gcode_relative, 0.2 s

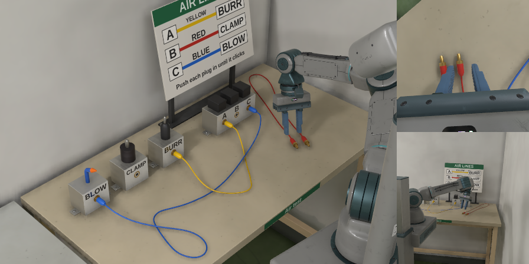R 566 -241 908, -29 12 -95, 39 92 0, 32. Base. Camera -625 1025 2147, 65 -48 -59, -60 -80 0

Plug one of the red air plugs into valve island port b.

G91 G1 X-1.6 Y-8.1 Z-2.2 A-0.3 B0.0 C2.2 S31.7
